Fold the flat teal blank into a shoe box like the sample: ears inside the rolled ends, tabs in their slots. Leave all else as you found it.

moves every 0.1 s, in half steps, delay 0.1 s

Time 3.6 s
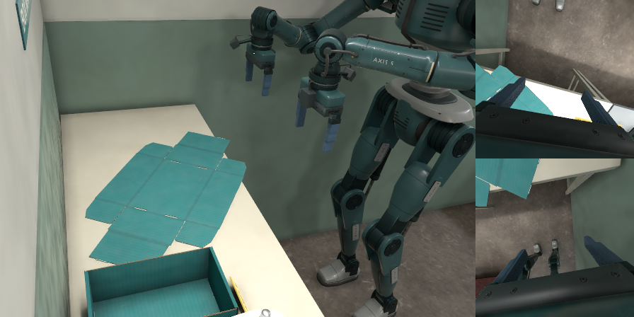C532 R525637578501600500459501591110e569610631 L552621473500600500541500409110e624568454

hold
B502501500
B508505499
B518510498
B527515497
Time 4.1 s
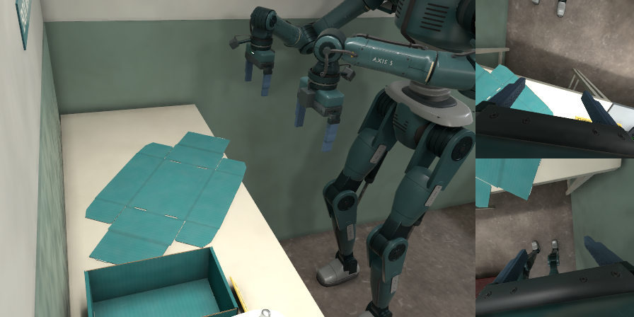C532 R523637576501600499460501591110e567610629 L550621471500600500541500409110e622568451

B535520496
B542524496
B549528495
B554531495
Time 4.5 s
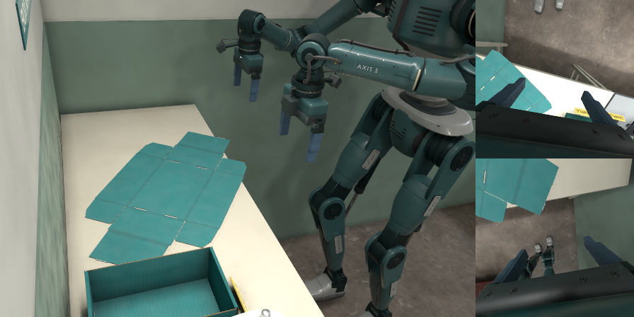C532 R512637562501600499461501592110e556610614 L538621456500600500540500408110e609568436

B558533494
B561534494
B562535493
B562535493
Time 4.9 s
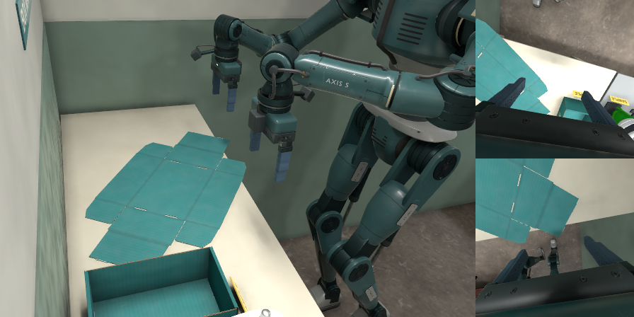C532 R494637541501600499462501593110e540610593 L518621435500600500538500408110e589568414

B561535493
B558533494
B553531495
B548527495
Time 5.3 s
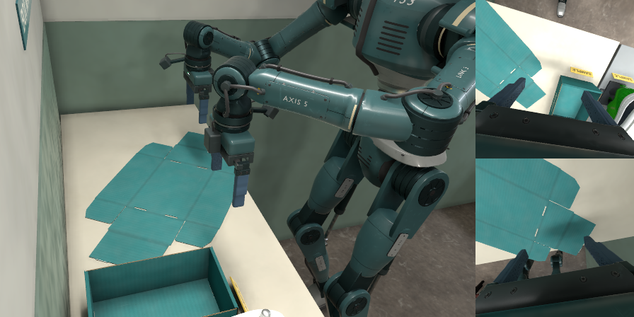C532 R477637522501600500464501593110e524610573 L499621415500600500537500407110e570568392

B543524495
B536520496
B527516497
B518510498
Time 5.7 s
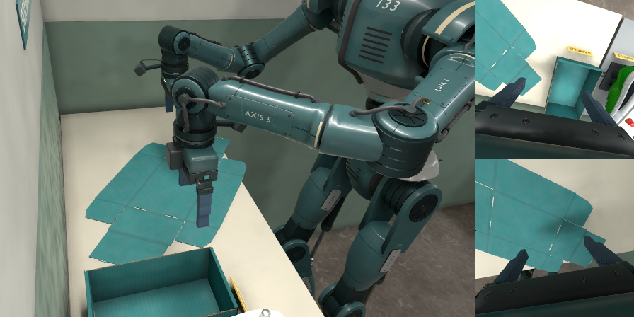C532 R465637509501600500465501594110e513610560 L486621403501600500536500407110e557568379

B509505499
hold
hold
hold
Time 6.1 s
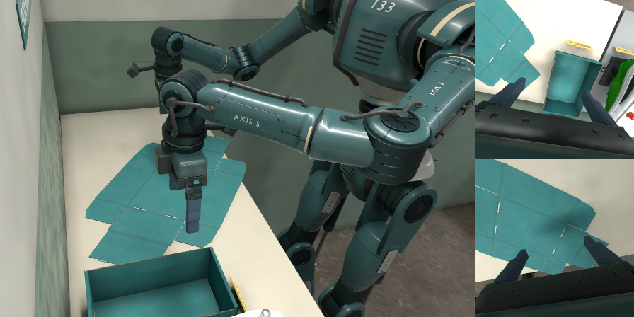C532 R464637508501600499465501594110e511610558 L485621401500600500535500406110e555568377

hold
hold
hold
R495502502500500504460 L497506496496500503460
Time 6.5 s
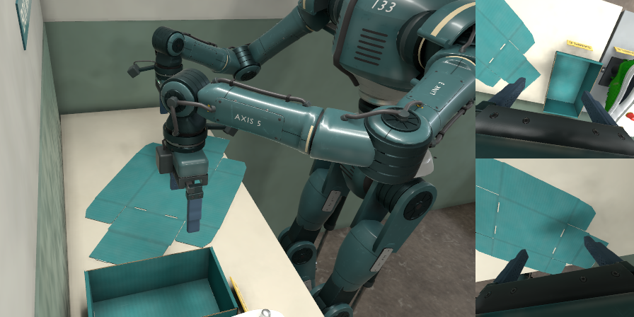C532 R464637508501600499465501594110e512610558 L485621401500600500535500406110e555568377

R463520513505504531460e504492538 L484534483481506515460
R428536525506506561460e515494561 L468566469466512530460
R413532529507500577460 L457574468459518540460
R415512524507492581460 L450560478460524547460
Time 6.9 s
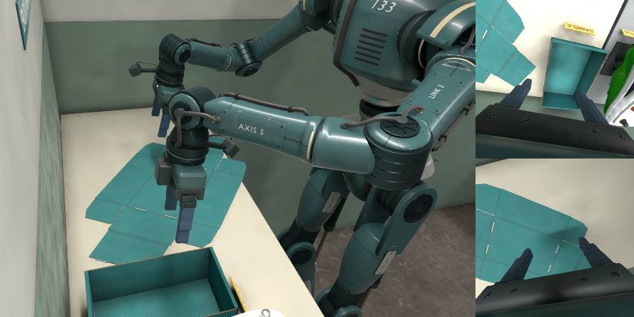C532 R452642512467594504470485594083e514609567 L479632396482597481530487405079e557571377

R421488511507478583460 L444542495464532552460
R430470497507466583460 L442526510470538554460
R445458480509454578460 L440506529475546557460
R458454462514444573460 L438490546478554560461e523526493
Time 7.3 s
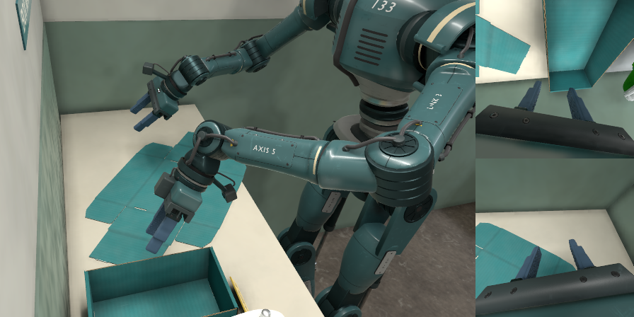C532 R438638512421561495465462586047e521609578 L468638397443577471512473405043e561578376

R470456452517434566467 L442472561480564559500
R476466448521426559500 L451458574481572558500
R476482457526424548500 L463446582483578554500
R472496471530428539500 L478444587481586549500
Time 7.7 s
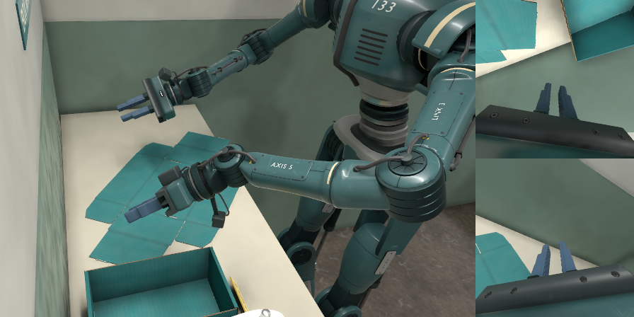C532 R432631503414529458451434557014e522604586 L457631412410544501479459411013e567583374

R461502494530434530500 L498450588477590542500
R451504514529438523500 L515462589474594536500
R443500530528446516500 L534480592470596526500
R446496534527452509500 L546498593467596517500
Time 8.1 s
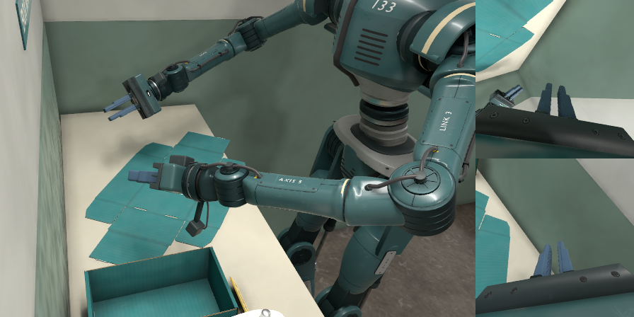C532 R422631504434526430448417518014e514594588 L459623430420527553444436448013e570586374

R460496523526456501500 L556520600466594510500e454488522
R478502509527456495500 L566540607462592504500e436484536
R502518486530456488500e452462457 L572560614456590499500
R522536468536456484500 L572572614450588498500
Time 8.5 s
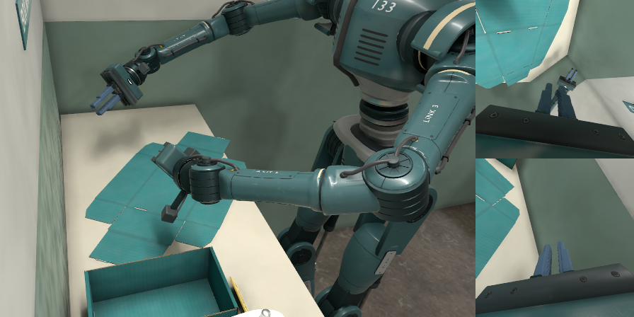C532 R417632506459542419445418485014e503583582 L472631452465544583432428510013e557583381

R545558457544456481500 L572582613445584500500
R558568457553456481500 L569584606439580502500
R567578468561458483500 L561582594436574509500
R566580483569460486500 L550576582434572517500
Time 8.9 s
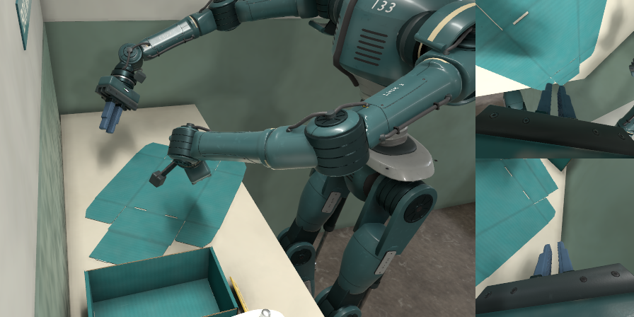C532 R428646498491573432447439441014e494577569 L486648474509576564458445572013e538576401

R558576504572464493500 L536566568435568524500
R546566520576466499500 L521556559436566531500
R528552534577470506500 L506544547438566537500e470474632
R509542536574474513500 L496536540445560540500e487502609
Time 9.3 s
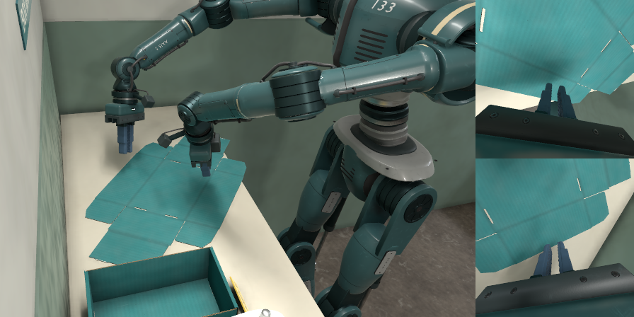C532 R438660501504598479466482408014e489571553 L491660486511598516509483598013e528570428

R501542529548484512500 L491538529466538528500e505534569
R500548518 L493546519e513552537
R502546510 L497542507e514548518
R499534502 L500532504500500500500e511536510
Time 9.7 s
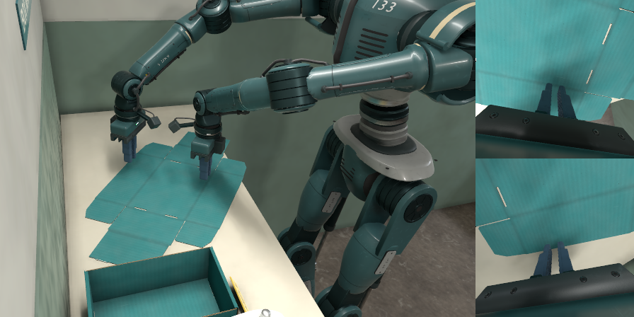C532 R439669506500600500473500404014e489574545 L490669491500600500527500596013e530578439

R501522498 L499522502e509526504
R501518498500498500500 L500518500e507520503
R500510500 L500510500e504512500
Le503504499
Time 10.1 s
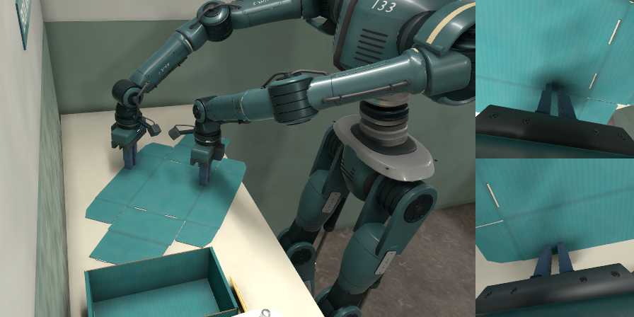C532 R438672506500600500474500404014e490577543 L490672491500600500527500596013e531582440

hold
hold
R502506496500498500500 L503506504500496500500
R505508494500494500500 L507508508500492500500
R511508486500482500500 L519508520501484498500
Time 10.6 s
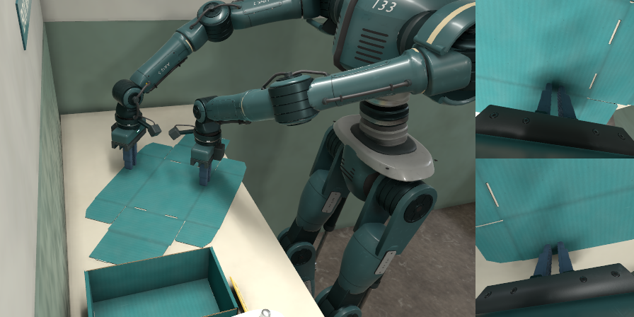C532 R439672506500600500474500403013e490577543 L490672491500600499525501597012e531582440

R519508478501474498500 L531508533503474499500
R529508472499466497500 L539508543503466499500e506516510
R536510466498460499500 L542508547501460498500e511524514
R542510464500458500500 L543508549501458498500
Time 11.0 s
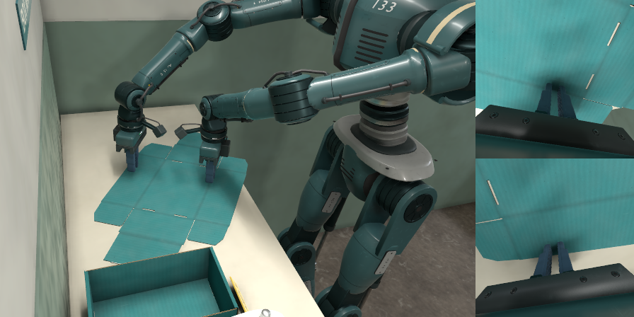C532 R442672501500600500493500400014e489576543 L495672497500600499506501600013e532584442

R544510464501458498500 L539508548503458499500
R546510464501462498500 L536508542503462499500e509516518
R542510469501466498500 L528508534501468498500e515526516
R527510480501478498500 L520508523501480498500
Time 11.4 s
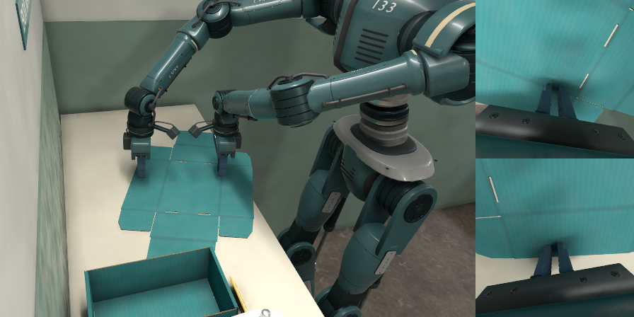C532 R450672495499600500521500402013e489574542 L502672505500600499479501598013e534587445

hold
hold
R505510498498500499500
hold
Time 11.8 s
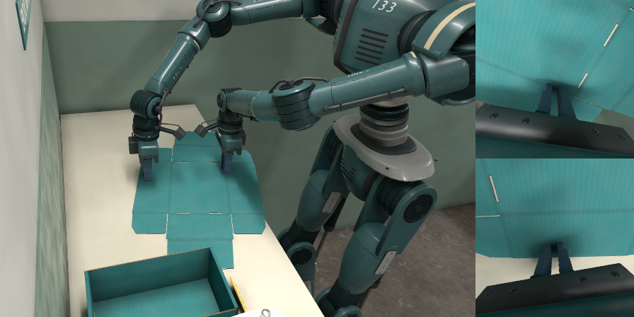C532 R452672493500600500527500404013e489574542 L503672507500600499473501596013e534588446

hold
R507510490501494498500 L500506513508498502500
R510508483501486498500 L495506524516496503500
R517510475500480500500 L491504533522494504500
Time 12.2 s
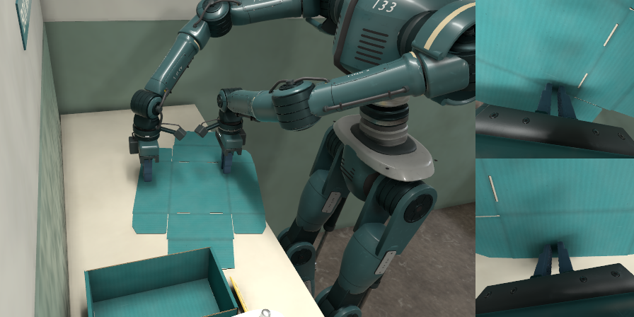C532 R453672492500600500530500405013e489574541 L503672508499600502472498596014e535588445

R518510471500478500500 L487504536524492505500
R519510474498478499500 L486504533520492505500
R518510476499482497500 L488506525513494502500
R512510484501488498500 L490506517
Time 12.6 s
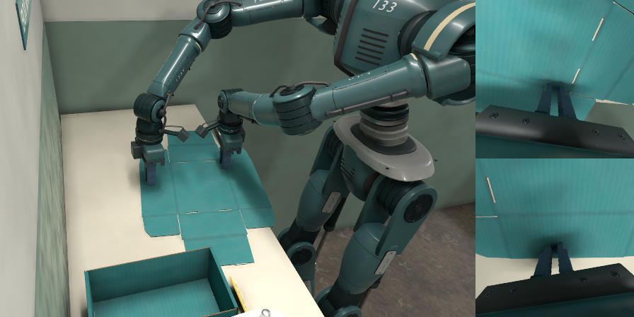C532 R456672488499600500543500410013e489574539 L501671514495599514467485593013e535590445

L494506508504500500500
hold
R504510497498500499500
hold
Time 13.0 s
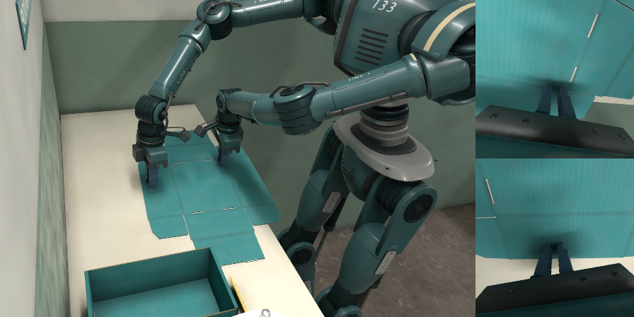C532 R456672486500600501547501412013e489574538 L501671515496599516466484593013e535590445

R504506497 L499504502
R504494497 L499490502
R501480498 L504478502
R483474503502504501500 L530478497496502500500
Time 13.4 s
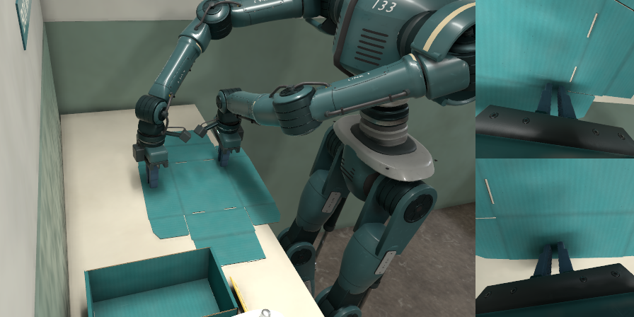C532 R457672486500600500547500412014e489573539 L501670516496599516466483593013e535589444

R469478505502508501500 L563488493487504498500
R455486505504508502500 L596500490484506497500
R447490508504508502500 L609506490485506495500
R449494509504508502500 L605510490485506495500e512522494
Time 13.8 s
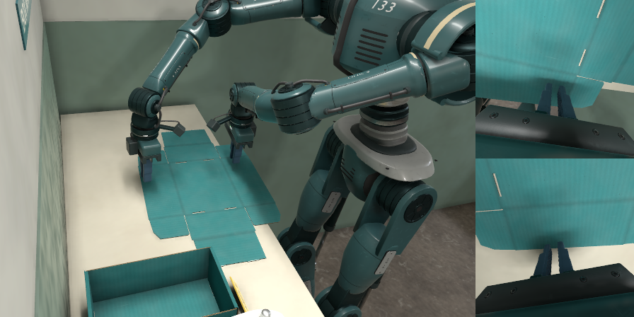C532 R450667487499600502543502410014e489573536 L515668514497600508469491595013e534588442

R459502507501508503500 L584514492485504495500e518532504
R476518504501504503500 L548524497490502497500e518530509
R491530500 L518532500e516528508
R498532499 L501532498e516530503
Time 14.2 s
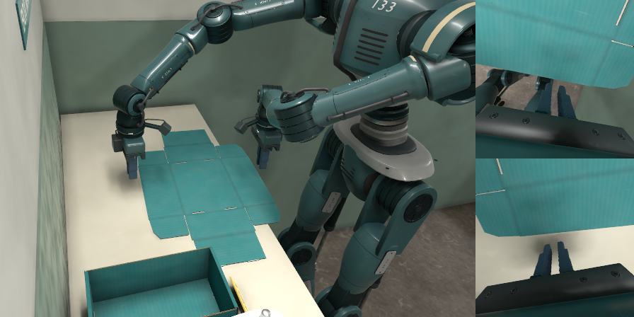C532 R443669488499600503539503408014e491577531 L530672513500600500471500596013e537594443

R498522499 L500522500e515526501
R500512500 L498510499
hold
hold
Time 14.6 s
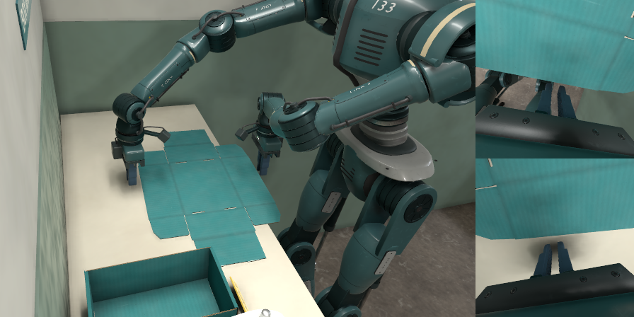C532 R443673488498600503539504408013e492579529 L530676513500600500471500596013e539598443

hold
R512502503 L489500499
R524502505 L479498499
R526502506 L477498498
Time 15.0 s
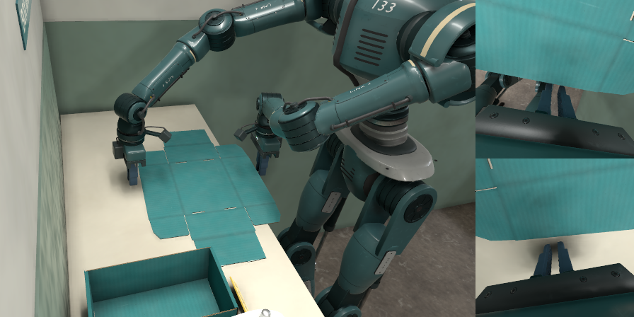C532 R445673489498600503539504408013e491578532 L528675513500600500471500596013e539597443

R520500505499500497500 L486498498
R512500503488498492500 L489496495
R512498503474498485500 L488492492
R512498503459500478500 L488488492
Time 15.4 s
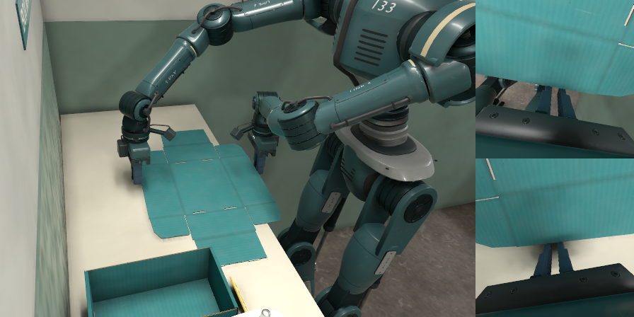C532 R446672489501600494539494408013e490577538 L527674513501600501472500596013e539597443

R513496504452504475500 L487484494
R512494508464522483500 L486484493
R509492509484538492500 L486486493
R511494505496530494500 L488490492
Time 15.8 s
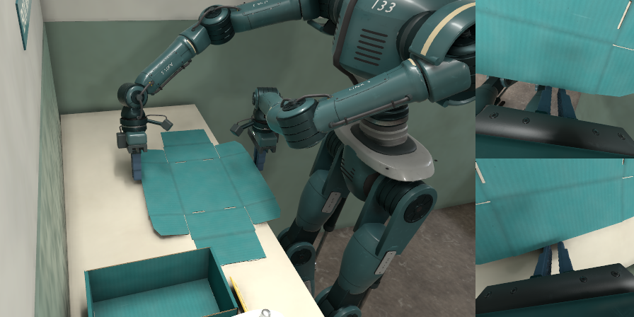C532 R446670490506595469524468408014e491580550 L527671513501600501472500596013e538595442

hold
hold
hold
R513492502507498499500 L487490494
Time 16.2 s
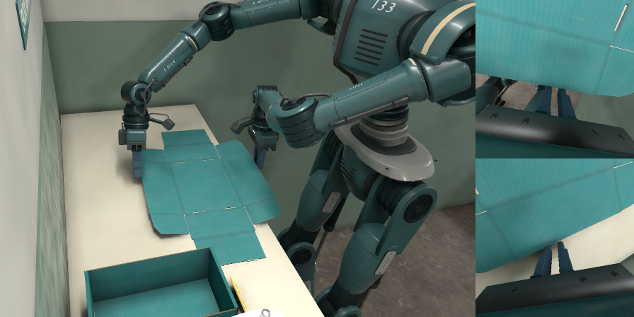C532 R446669490505595468518468407013e491579551 L527670513501600501472500596013e538595442

R514482502515498501500 L484476492
R519472502528498502500e485452480 L480466490
R525468503537496502500 L476462491
R531466506538492505500 L470462488
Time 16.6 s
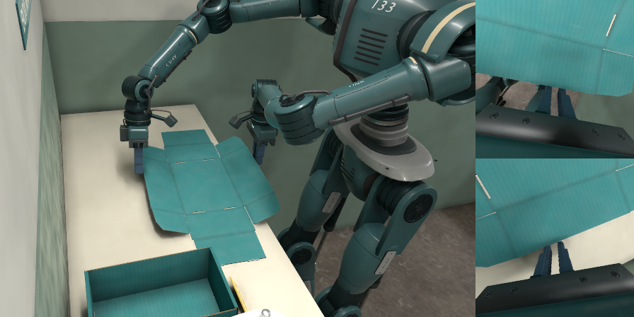C532 R448664490502599484521484404014e488571548 L524664512501600500471500596013e536592440

R536468508533490505500 L466464488
R542472514523490498500 L459468485497500507500
R550478515512492488500 L451476483496500513500
R559490520509496478500 L442486481494500522500
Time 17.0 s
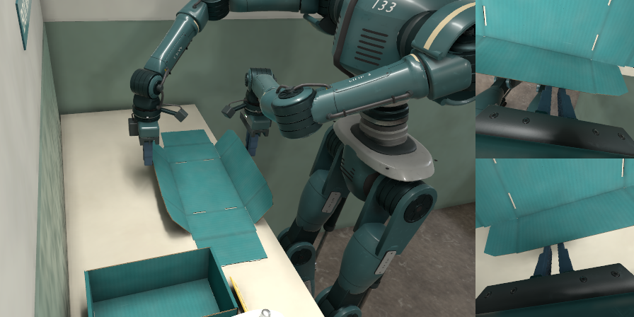C532 R456657492503600501528500404014e487563547 L517657510496600499471500596013e533587439

R566498520509498473500 L434496480492498525500
R562510519508500470500 L438510481491500527500
R555520515508500470500 L444520482491500527500
R547530514509500473500 L455530487491500527500
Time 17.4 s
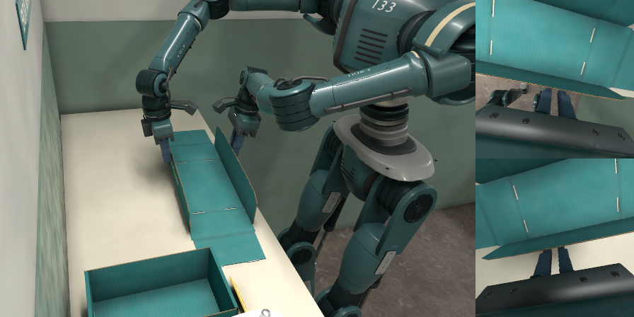C532 R468659496522597506529500404014e487565548 L505658506479597493471500596013e532585440

R537534511508500475500 L463534489492500525500
R529534509507500481500 L475534492495500520500
R522530506503500488500 L478528494498500513500
R512522503503500495500 L488522497499500506500
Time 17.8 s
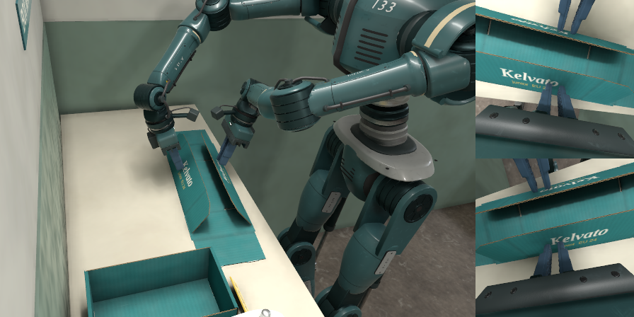C532 R475665498535593510529500404014e488571545 L499665504465593489471500596013e533587442

hold
R492490498499500506500 L508490502501500494500
R482470496496500513500 L518470504504500487500
R467452491492500521500 L530452508505500480500
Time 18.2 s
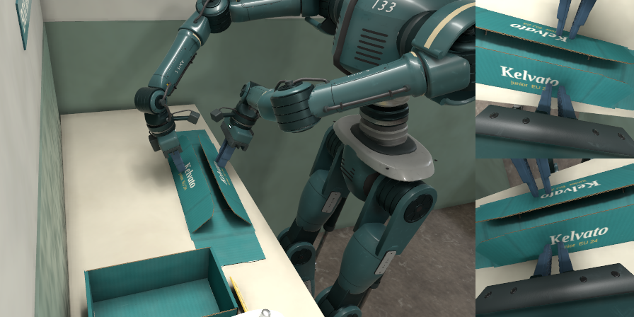C532 R473663498532594510529500404014e488570546 L500663504468594490471500596013e533586441

R458444486492500525500 L543446512508500475500
R446444483492500525500 L554444517508500475500
R446446487491494522500 L558446513507506477500
R483450512489464519500e501452540 L545450486499536484500
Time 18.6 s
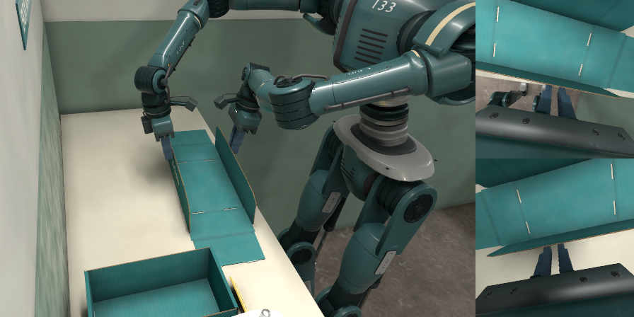C532 R464652495515599504530500405014e487561550 L510652507484599495472500596013e532583438

R530454543488434516500 L530458452490566493500
R569464573490416515500 L526466417486584498500
R589476592493412514500 L532476396486586498500
R606490607496412513500e555492640 L535486377486586498500
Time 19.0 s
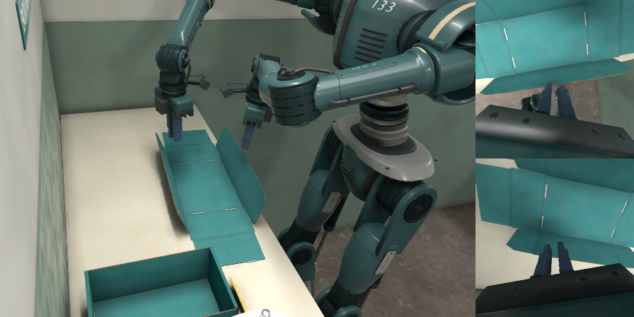C532 R474644508502600501575499434014e491551570 L516644493485599496525508597013e530574422

R614498615498412514500e577524653 L539496368486586498500
R609508610499412515500e594536641 L537508372486586498500
R599518599501412516500e602534620 L534520383484588497500
R582534579505412518500e593534589 L527534407483588498500
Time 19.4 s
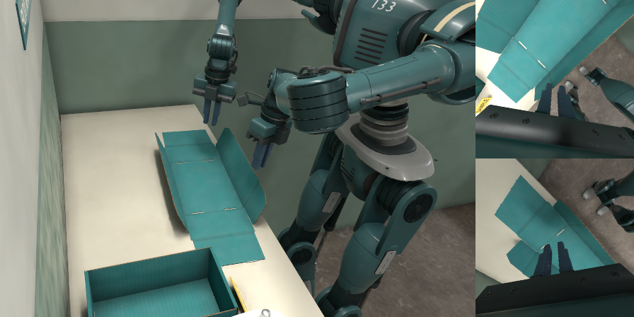C532 R496645530490599497599509491014e510557599 L524645467484599495576515563013e536564399

R560542560507418517500e575532561 L520542432485582499500
R533532533506448512500 L511530463490552497500
L502512487
R499502502
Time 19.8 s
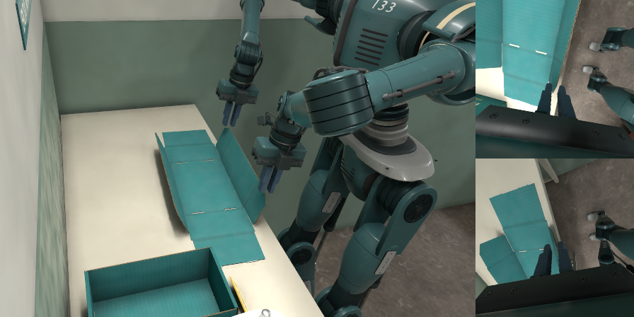C532 R504651538483598494594518529014e520561607 L527651457483598495594518528013e539562394

hold
hold
hold
R504498500502502501500 L506498501
R507500499502504501500 L510500503502498501500
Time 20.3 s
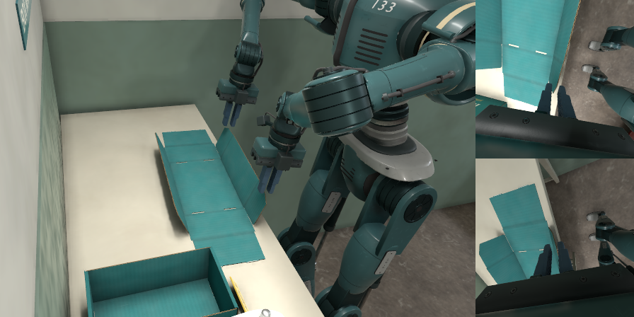C532 R504651539483598495594517529014e520561607 L527651458484598495594517528013e539562394

R502516496500504500500 L503516499
R489534495500498500500 L488534497500502500500
R480542495504478500500 L478542494496522498500e493510514
R477538493508454502500 L477538493492548498500e487492518
